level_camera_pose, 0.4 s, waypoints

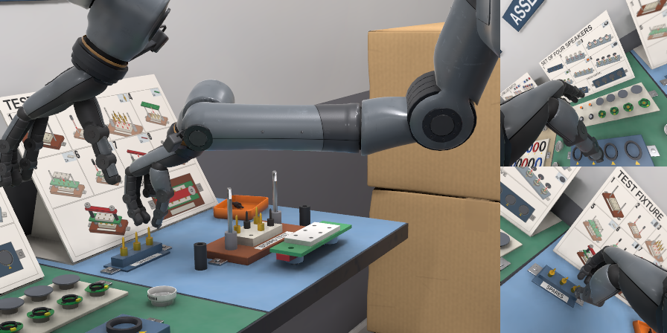R -176 353 1301, -6 100 4, -85 -7 53, 14, tips 17 31 123, 25 62 125, 6 62 125, -13 41 67. L -227 203 962, 0 100 0, 98 0 -22, 96, tips 17 13 122, 29 -106 123, 6 -107 125, -18 -107 121. Camera 419, -1 20 98, 100 3 0
R456588575494600504415493553014t500500500i500500500m500500500r500500500 L443551490500600500598500478096t500500500i500500500m500500500r500500500

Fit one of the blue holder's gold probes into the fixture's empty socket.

R456596576494600504415493553014
